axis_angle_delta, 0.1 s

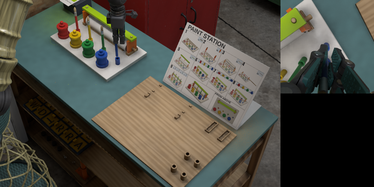R 737 -80 177, 0 -1 -100, -72 -70 1, 11. Base. Camera -153 -1259 1407, 44 51 -73, 76 -65 0

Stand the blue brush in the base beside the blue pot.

position: 0.1 -0.2 0.0; gripper: 0.0
base: 0.0 0.0 0.0
